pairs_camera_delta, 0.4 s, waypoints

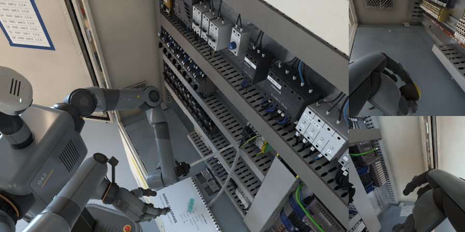R -49 269 842, 72 17 67, 50 54 -68, 40, tips 16 8 123, 27 85 125, 6 44 75, -13 41 67. L 12 251 1351, 65 29 70, 46 59 -66, 17, tips 15 -23 123, 25 -68 125, 6 -45 63, -14 -42 56. Camera 1974, -2 -64 -77

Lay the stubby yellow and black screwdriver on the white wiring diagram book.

R: position x=+0 y=+0 z=+0 rotation rx=+0.1 ry=+0.0 rz=+0.0 grip=+1 thumb thumb_x=+0 thumb_y=+0 thumb_z=+0 index index_x=+0 index_y=+0 index_z=+0 middle middle_x=+0 middle_y=+0 middle_z=+0 ring ring_x=+0 ring_y=+0 ring_z=+0 | L: position x=+7 y=+73 z=-67 rotation rx=+3.4 ry=+11.9 rz=+14.9 grip=-15 thumb thumb_x=+6 thumb_y=-26 thumb_z=-7 index index_x=-2 index_y=+26 index_z=-10 middle middle_x=+0 middle_y=+0 middle_z=+0 ring ring_x=+0 ring_y=+0 ring_z=+0
